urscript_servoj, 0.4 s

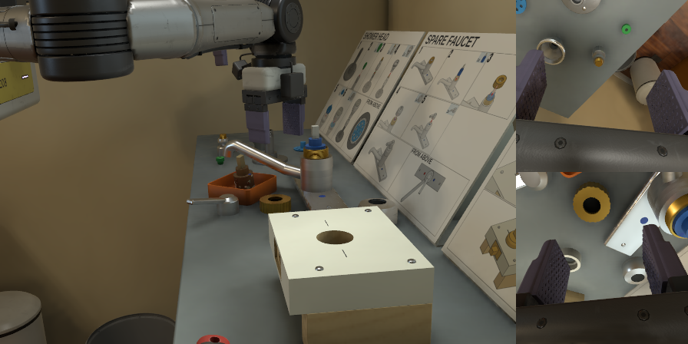R joints 88 44 -87 94 -92 91 -79, 565 -243 128, 0 0 -100, 78 63 0, 68. L joints 95 26 -81 94 -85 97 6, 537 73 227, 3 -6 -100, -89 -45 0, 94. Torso joints 374. Camera 465 -1090 294, 8 96 -26, 99 -9 -4
servoj([1.5351, 0.7656, -1.5233, 1.6377, -1.5987, 1.5952, -1.3808]) # right
rq_move(70) # right
servoj([1.6504, 0.4541, -1.4091, 1.6454, -1.4888, 1.6914, 0.1001]) # left
rq_move(0) # left
set_torso([0.374])

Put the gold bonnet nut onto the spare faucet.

servoj([1.4440, 0.8102, -1.5538, 1.6869, -1.6706, 1.5038, -1.8441]) # right
